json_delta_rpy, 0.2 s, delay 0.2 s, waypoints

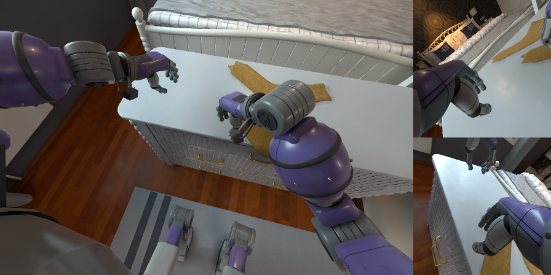R 434 40 231, 0 0 -100, 69 72 0, 34, tips 15 22 124, 21 72 125, 4 72 125, -12 73 122. L 496 254 258, 24 -9 -97, -91 32 -26, 31, tips 15 -24 124, 21 -70 125, 4 -70 125, -12 -71 122. Base. Head 19 64. Camera 184 22 641, 41 14 -90, 32 -95 0

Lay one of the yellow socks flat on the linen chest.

{"right": {"position": {"x": -0.6, "y": -1.1, "z": -0.1}, "rotation": {"roll": 0.4, "pitch": -0.1, "yaw": 0.0}, "thumb": {"thumb_x": 0.1, "thumb_y": -0.3, "thumb_z": 0.1}, "index": {"index_x": 0.0, "index_y": -0.3, "index_z": 0.5}, "middle": {"middle_x": 0.0, "middle_y": 0.1, "middle_z": 0.6}, "ring": {"ring_x": 0.0, "ring_y": 0.7, "ring_z": 0.0}}, "left": {"position": {"x": -0.7, "y": -1.1, "z": 1.3}, "rotation": {"roll": 0.1, "pitch": 0.0, "yaw": 0.0}, "grip": 0.34, "thumb": {"thumb_x": 0.1, "thumb_y": 0.3, "thumb_z": 0.1}, "index": {"index_x": 0.0, "index_y": -0.6, "index_z": 0.2}, "middle": {"middle_x": 0.0, "middle_y": -0.5, "middle_z": 0.1}, "ring": {"ring_x": 0.0, "ring_y": 0.1, "ring_z": 0.0}}, "base": {"forward": 9.7, "left": -78.6, "turn_left": 2.5}}
